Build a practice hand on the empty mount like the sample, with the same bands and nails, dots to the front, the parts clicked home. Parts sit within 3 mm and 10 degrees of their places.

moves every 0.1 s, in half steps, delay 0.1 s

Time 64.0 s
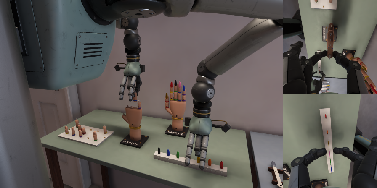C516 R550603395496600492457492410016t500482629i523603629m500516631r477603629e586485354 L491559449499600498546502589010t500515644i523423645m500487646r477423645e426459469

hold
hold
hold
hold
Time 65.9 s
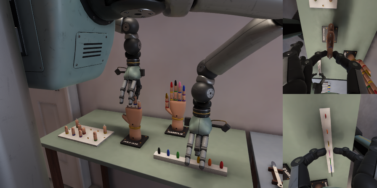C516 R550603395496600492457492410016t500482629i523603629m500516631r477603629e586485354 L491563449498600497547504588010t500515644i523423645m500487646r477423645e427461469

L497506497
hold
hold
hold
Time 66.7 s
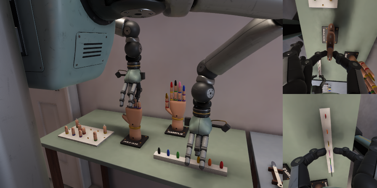C516 R550603395496600492457492410016t500482629i523603629m500516631r477603629e586485354 L491566449498600496547504588010t500515644i523423645m500487646r477423645e427464469

L496522499t500480491m500532482
L496524499t500476488m500536478
L496522499t500473485m500541473
Lt500471483m500544469
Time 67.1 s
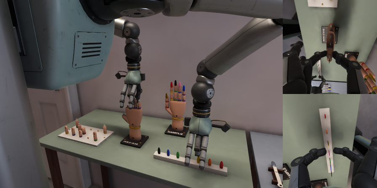C516 R550603395496600493457492410016t500482629i523603629m500516631r477603629e586485354 L491567449498600497547504588010t500514643i523423645m500487645r477423645e427464469

Lt500468481m500548464
Lt500467479m500549461
hold
L495512497
L495504497
L495498497
L495494497
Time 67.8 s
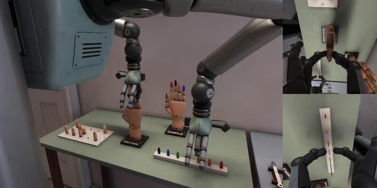C516 R550603395496600492457492410016t500482629i523603629m500516631r477603629e586485354 L491567449498600496547504588009t500513643i523423645m500487645r477423645e427464469

L495492497
Lt500471483i500501501m500544468r500501501
Lt500472484m500542471
Lt500469481m500546466
L498494499t500474486m500539475r500500499
Lt500491496m500515494r500499500
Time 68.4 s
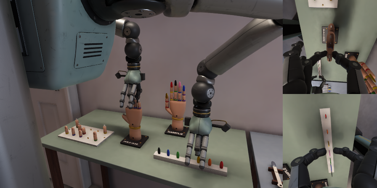C516 R550603395496600492457492410016t500482629i523603629m500516631r477603629e586485353 L491567449498600496547504588010t500514644i523423646m500487646r477424646e427464469

Lt500501500i500499500m500501500r500499500
Lm500500499
Lm500501499
Lt500498499
hold
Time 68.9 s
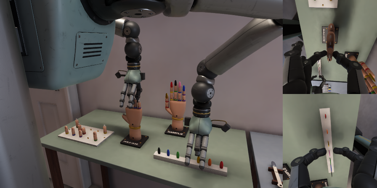C516 R550603395496600492457492410016t500482629i523603629m500516631r477603629e586485353 L491566449498600496547504588014t500516644i523422646m500485646r477423646e427464469

L494498500t500500499m500500499
L479492506t500504499i500497498m500495499r500497498e485488504
L459490516t500507500i500489494m500493500r500487493
L433500527t500507501i500486492r500483490
L412514535t500504501i500486492m500497501r500484490
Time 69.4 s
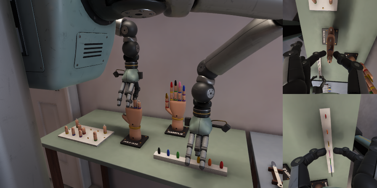C516 R550603395496600492457492410016t500482629i523603629m500516631r477603629e586485353 L487565451498600497547504588021t500519644i523419644m500481646r477419644e423462470

L405524539499498498500t500502501i500488492r500487491
L405528539i500490492r500491493
L405530539502500499500e416510511
L409532538r500497497e421508505
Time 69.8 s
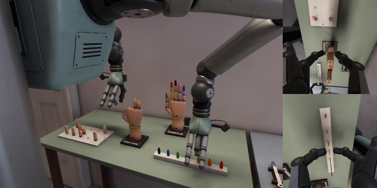C516 R550603396496600492457492410016t500482629i523603629m500516631r477603629e586485353 L467570460499600496546504588028t500523645i523402634m500478647r477400632e404464475

L409534538502498499500i500496496e421512501
L407534538
L407534538502498499500
L407536538e411532487
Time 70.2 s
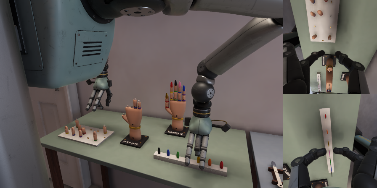C516 R550603395496600492457492410016t500482629i523603629m500516631r477603629e586484354 L448577469499600498546503589028t500524645i523402633m500478647r477398629e386466475

L408536536502498499500e414538482
L408536536502498499500i500496496e419528479
Re499498504 L411536537e424534473
L411536537502498499500
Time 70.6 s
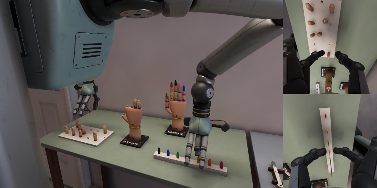C516 R550603396496600492457492410016t500482629i523603629m500516631r477603629e586484353 L428586478500600499545501589028t500524645i523402634m500478647r477398629e366473472

L409538538
L415536536i500496496
L431528527502500499500e460526476
L450520520
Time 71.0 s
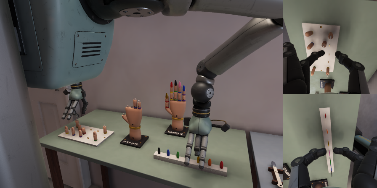C516 R550603395496600492457492410016t500482629i523603629m500516631r477603629e586485354 L409594487500600499544501590028t500524645i523403634m500478647r477398629e352478465

L472510510
Li500496497
hold
hold
